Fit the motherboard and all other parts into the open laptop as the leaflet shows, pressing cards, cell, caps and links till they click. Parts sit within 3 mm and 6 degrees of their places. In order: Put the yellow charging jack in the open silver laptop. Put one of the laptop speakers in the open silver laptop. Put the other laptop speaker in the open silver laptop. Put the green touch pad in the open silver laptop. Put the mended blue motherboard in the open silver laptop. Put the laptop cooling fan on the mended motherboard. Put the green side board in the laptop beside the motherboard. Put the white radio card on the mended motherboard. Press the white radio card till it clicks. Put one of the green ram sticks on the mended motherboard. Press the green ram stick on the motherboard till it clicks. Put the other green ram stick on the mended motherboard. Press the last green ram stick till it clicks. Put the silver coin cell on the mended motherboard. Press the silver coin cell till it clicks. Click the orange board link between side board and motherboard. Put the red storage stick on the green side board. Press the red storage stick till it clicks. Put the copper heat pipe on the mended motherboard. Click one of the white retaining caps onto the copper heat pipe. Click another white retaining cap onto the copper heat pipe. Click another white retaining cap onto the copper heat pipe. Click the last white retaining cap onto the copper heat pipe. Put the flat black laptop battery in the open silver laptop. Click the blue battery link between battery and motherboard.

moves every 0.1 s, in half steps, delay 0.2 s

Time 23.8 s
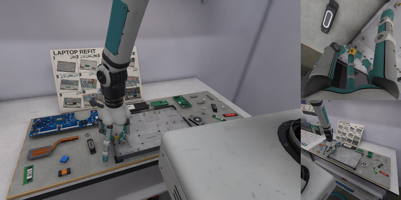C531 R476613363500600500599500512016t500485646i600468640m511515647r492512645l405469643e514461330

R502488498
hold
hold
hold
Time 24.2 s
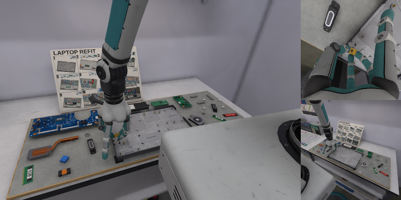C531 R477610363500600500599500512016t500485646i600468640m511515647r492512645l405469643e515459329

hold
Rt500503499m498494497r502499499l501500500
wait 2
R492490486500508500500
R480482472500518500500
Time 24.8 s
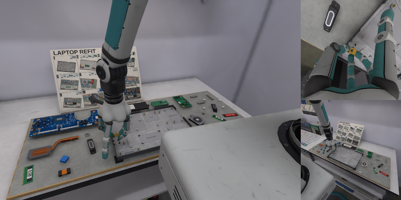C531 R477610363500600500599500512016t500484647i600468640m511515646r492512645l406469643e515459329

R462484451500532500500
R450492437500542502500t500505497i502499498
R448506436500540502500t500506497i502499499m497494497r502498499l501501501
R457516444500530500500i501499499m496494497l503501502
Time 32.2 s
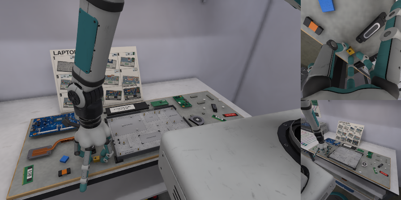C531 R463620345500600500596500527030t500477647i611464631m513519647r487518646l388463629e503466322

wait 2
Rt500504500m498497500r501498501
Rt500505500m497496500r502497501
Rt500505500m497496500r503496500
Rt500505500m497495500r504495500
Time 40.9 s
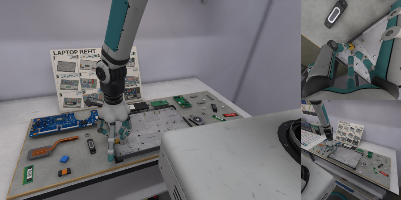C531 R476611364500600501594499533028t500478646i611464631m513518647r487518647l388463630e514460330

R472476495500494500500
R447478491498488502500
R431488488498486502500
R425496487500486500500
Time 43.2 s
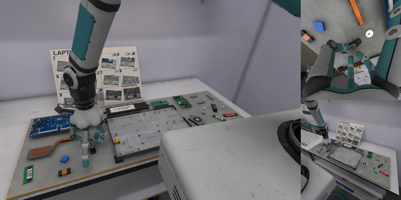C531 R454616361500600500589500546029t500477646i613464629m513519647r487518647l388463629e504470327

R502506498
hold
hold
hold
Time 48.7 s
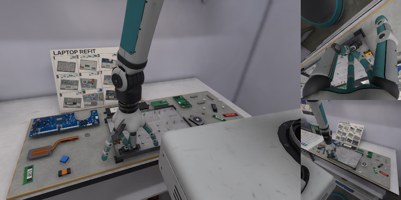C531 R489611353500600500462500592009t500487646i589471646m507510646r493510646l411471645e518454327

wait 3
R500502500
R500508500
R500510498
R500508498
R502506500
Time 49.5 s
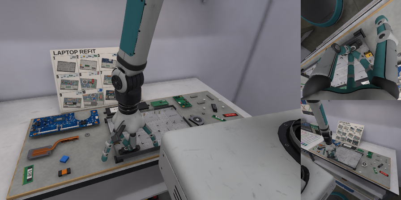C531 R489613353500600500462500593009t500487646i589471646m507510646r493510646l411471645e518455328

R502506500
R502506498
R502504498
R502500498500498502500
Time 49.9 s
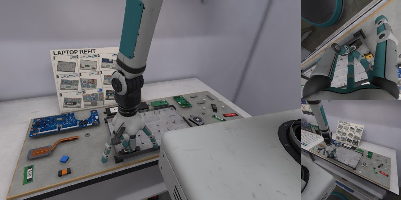C531 R489614354500600500462500593009t500486646i589471646m507510646r493510646l411471645e517457329

hold
hold
hold
hold
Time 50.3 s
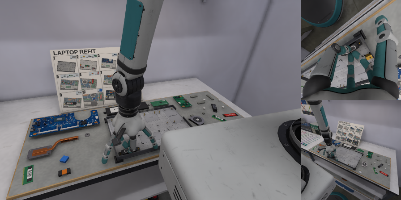C531 R489615353499600500461500592009t500486646i589471646m507510646r493510646l411471645e517457329

Rt500505497i502499498m498497498r502496498l497499499
Rt500500498i511496494m501501499r499501499l488496493
Rt500495500i517494489m504506501r496506500l483494489
Rt500493501i513496492m505507501r494507501l484495490
Rt500493502i512496491l488496491
Ri510497492m503503501r497504501l491497492
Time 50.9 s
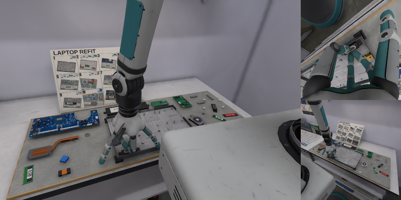C531 R489615353499600500461500592014t500484645i601467639m509512645r492512645l399467639e517457329

R502500498t500496501
Rt500496501
R502498498t500495502
R502496498
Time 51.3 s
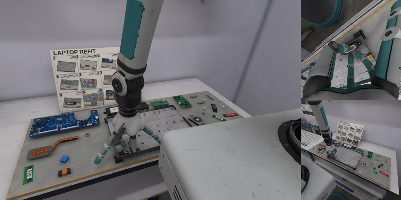C531 R489615354499600500461500592024t500482645i612464630m512516647r488517647l389464630e517457329

R502490498t500494503
R502484498
R502480498t500501500
R502476498t500503499
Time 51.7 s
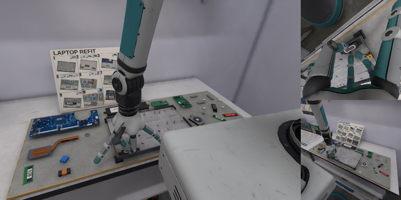C531 R489614353499600500461500592027t500477648i612464630m512517647r487517647l388463629e517457329

R502478498
R502484500
R502492500
hold
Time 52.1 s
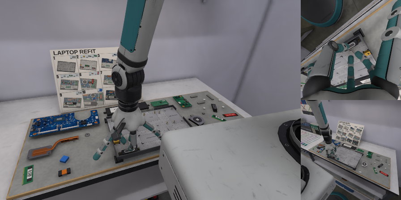C531 R489610353499600500461500592026t500479647i612464630m512517647r487517647l388463629e519453327

R502498498
hold
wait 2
R517488509500510500500t500498500m501502500r499502500
R533480522500522500500
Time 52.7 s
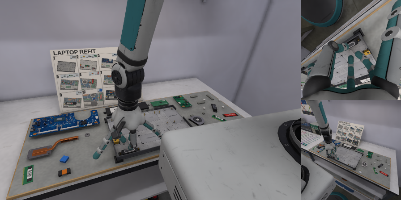C531 R489609353499600500461500592026t500479647i612464630m512517647r487517647l388463629e520453326

R554478538500536500500m501502500r499501500
R573482551500548500500
R585486561500556500500
R588488566502558498500
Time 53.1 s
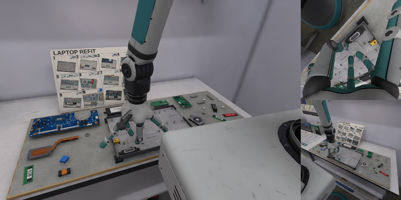C531 R497606359499600500480500598030t500477647i612464630m513518647r487519647l388463629e525451328

R589490564502560498500
R589492564500560498500
R591492564500558500500
R591494564500556498500
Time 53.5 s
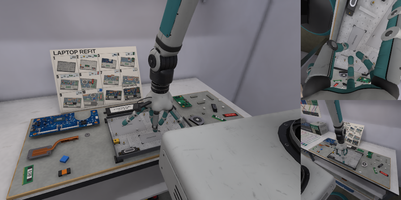C531 R515604373500600500524500597030t500477647i612464630m513519647r486518647l388463629e536449335

R591496564502556498500
R590496566502556498500
R590498566500556500500
R591498564500556500500
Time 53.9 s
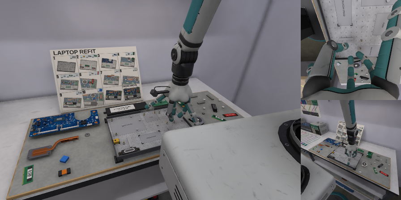C531 R534603387500600500562500579030t500477647i612464630m513519647r486518647l388463629e547450341

R591500564500554498500
R589500564502552498500
R589502564502552498500
R589502564500550498500
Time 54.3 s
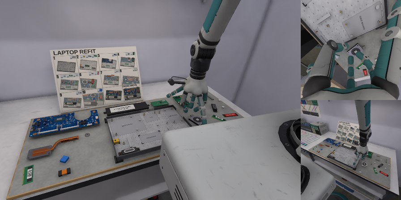C531 R553603402500600500588500548030t500477647i612464630m513519647r486518647l388463629e558453347

R588502566500548498500
R589504564500546500500
R589506564502542500500
R587510563502538498500
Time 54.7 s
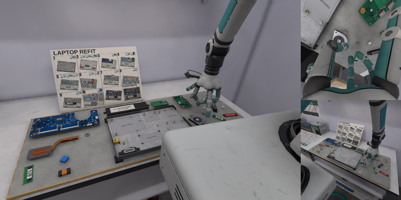C531 R572604416500600500599500513030t500477647i612464630m513519647r486518647l388463629e568459353

R578512556500528498500
R565512546500518500500
R547512532502510500500
R531512521
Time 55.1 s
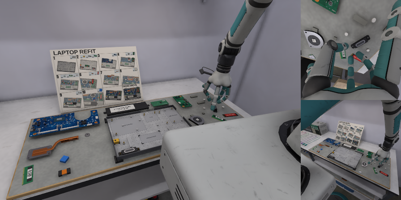C531 R589606429500600499599500488030t500477647i612464630m513519647r486518647l388463629e577468359

R516510511
R506506503
R502502500
hold
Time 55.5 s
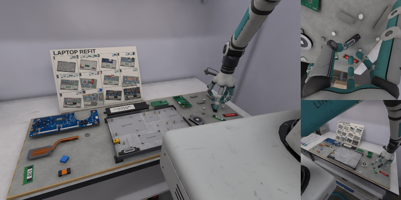C531 R595609433500600500599500485030t500477647i612464630m513519647r486518647l388463629e582474362

hold
R498498498
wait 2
R498498498
R496498497
hold
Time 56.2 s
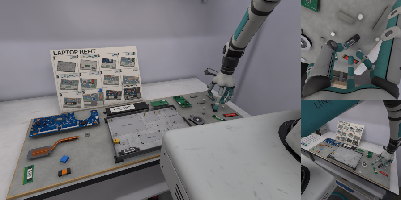C531 R595609433500600500599500485030t500477647i612464630m513519647r486518647l388463629e582475362

hold
hold
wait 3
R500512500500498500500
R498524500
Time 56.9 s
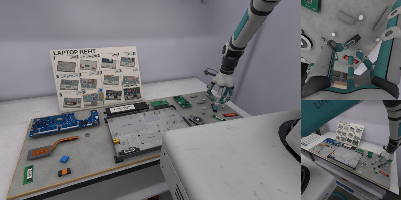C531 R595609433500600500599500485030t500477647i612464630m513519647r486518647l388463629e581475362

R498530500
R498524500500498500500
R498522498
R500516498
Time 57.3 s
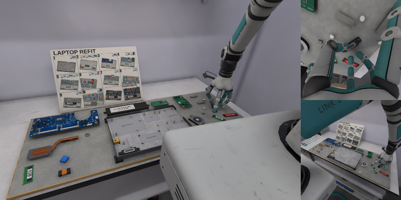C531 R595615434500600500599500486030t500477647i612464630m513519647r486518647l388463629e582478363

R500512498
R500506498
hold
hold
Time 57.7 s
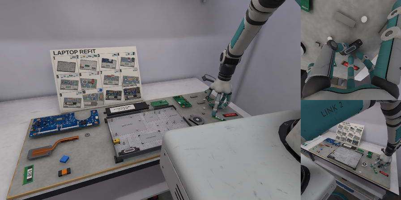C531 R595618433500600500599500487030t500477647i612464630m513519647r486518647l388463629e582481365

R500498498
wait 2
Rt500504500m498497500r502497500
Rt500506500m497496500r503496500
Rm497496500r503496500
Rt500506500m497495500r503496500
Rt500506500m497495500r503496500
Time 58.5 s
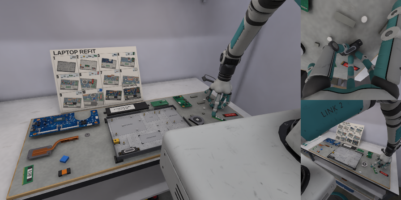C531 R595618434500600500599500487023t500481647i612464630m512516647r488516647l388463629e582481365

Rt500506500m497495500r503496500
Rt500502499m499498499r501499499
Rt500505496i499500500m497496497r502497497l500500501
Rt500507495i497501503m497496496r503496496l502501502
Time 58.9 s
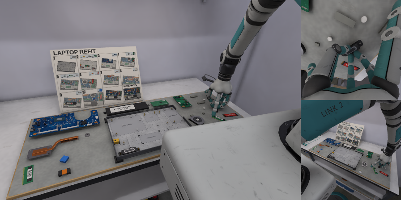C531 R595618434500600500599500487015t500485648i612464630m509513648r491513647l388463629e582481365

Ri495501504m497495497r503495498l505502504
R498500498t500505498i494502505m497495497r503495498l506502505
Rt500506497i494502505l506502505
Ri494502505m497494497l506502505
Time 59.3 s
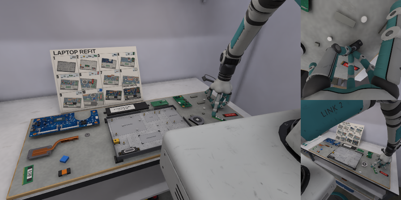C531 R595618434500600500599500487010t500488645i609465632m508512646r492512646l391465632e582481365

Ri494502505l506502505
R500498498i494502504l506502504
R500496498i495502504l506502504
R500490498i497501502l507502504
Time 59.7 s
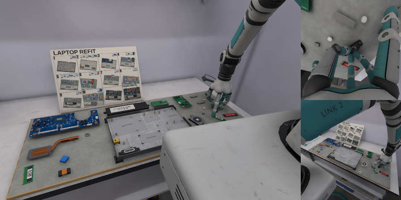C531 R595618434500600500599500487010t500488645i603467638m507512646r493512646l397467637e582481365

R500484498i496501502l507502504
R500480498i500499500l507502504
R498478498i502499498l506502503
R500476500l505502503
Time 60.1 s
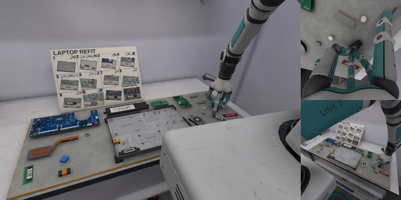C531 R595616433500600500599500487010t500488646i596469643m507511646r493512646l405469642e582480364

R500476500
R500482498
R498488498
hold
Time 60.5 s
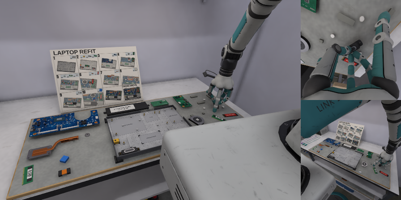C531 R595612434500600500599500487010t500488646i595469643m507511646r493512646l410471645e581477363

R500496498
hold
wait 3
R490488486500488500500
R480478474500472498500
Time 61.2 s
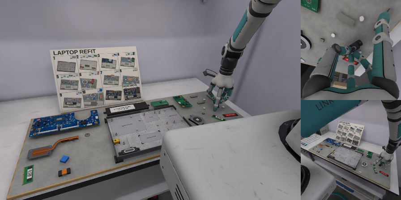C531 R595611434500600500599500487010t500488646i595469643m507511646r493512646l411471645e581476363

R465474457500450498500
R453478443500432500500
R447484432500420500500
R443488429500416500500
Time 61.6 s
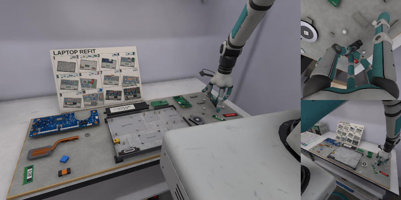C531 R589607427501600500599499514010t500488646i595469643m507511646r493512646l411471645e579470360

R441492427500416500500
R441494427498416500500
R440496425498416500500
R440498423500416502500
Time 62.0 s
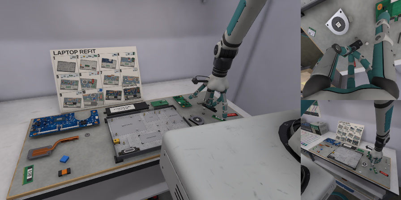C531 R577605412501600501573499568010t500488646i595469643m507511646r493512646l411471645e573460354

R438500421500416502500
R436502420500416502500
R433506420500418502500
R435510418498424500500
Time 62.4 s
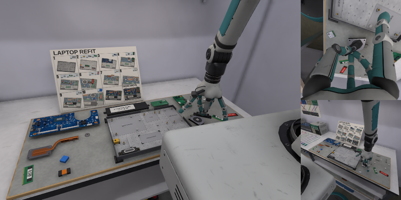C531 R564605396500600501519499598010t500488646i595469643m507511646r493512646l411471645e566453348

R442514425498440500500
R450516437500456502500
R465518456500476502500
R481516470
